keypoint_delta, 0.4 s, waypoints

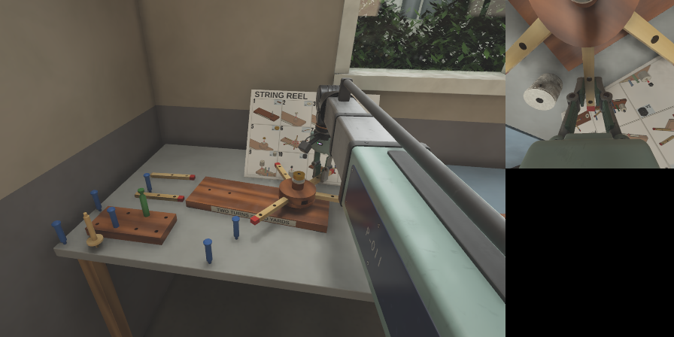R 203 419 707, 0 100 0, -70 0 72, 15. Base. Camera 494, 0 49 87, 100 0 0

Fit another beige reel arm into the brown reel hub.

R496500496508500491491500509 B500500500
